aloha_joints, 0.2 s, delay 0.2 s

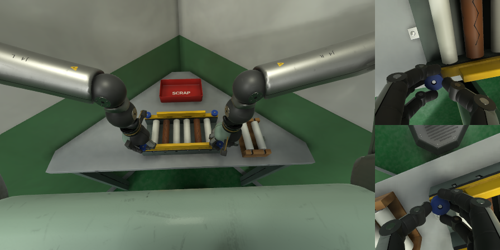R joints 104 36 -116 136 -69 -5 113, 356 -152 91, 0 1 -100, 28 96 1, 24, tips 0 -17 143, 23 9 143, 0 24 147, -23 9 143. L joints 109 37 -122 137 -65 -4 -103, 355 167 92, 0 0 -100, -30 -95 0, 24, tips 0 16 143, 23 -4 141, 0 -26 147, -23 -5 141. Torso joints 779. Base. Head -2 59. Camera 123 -4 640, 51 -2 -86, -3 -100 0
[1.905, 0.639, -2.134, 2.385, -1.134, -0.073, -1.790, 0.19, 0.000, 0.016, 0.143, 0.023, -0.004, 0.141, 0.000, -0.026, 0.147, -0.023, -0.005, 0.141, 1.813, 0.629, -2.018, 2.366, -1.212, -0.082, 1.965, 0.19, 0.000, -0.017, 0.143, 0.023, 0.009, 0.143, 0.000, 0.024, 0.147, -0.023, 0.009, 0.143, 0.779, 0.000, 0.000, 0.000, -0.034, 1.027]

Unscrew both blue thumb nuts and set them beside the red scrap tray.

[1.873, 0.670, -2.096, 2.378, -1.163, -0.077, -0.897, 0.07, 0.000, -0.005, 0.133, 0.023, -0.003, 0.141, 0.000, 0.003, 0.137, -0.023, -0.004, 0.142, 1.837, 0.605, -2.046, 2.355, -1.191, -0.072, 1.022, 0.07, 0.000, 0.006, 0.133, 0.023, 0.006, 0.143, 0.000, -0.002, 0.138, -0.023, 0.003, 0.141, 0.779, 0.000, 0.000, 0.000, -0.036, 1.026]
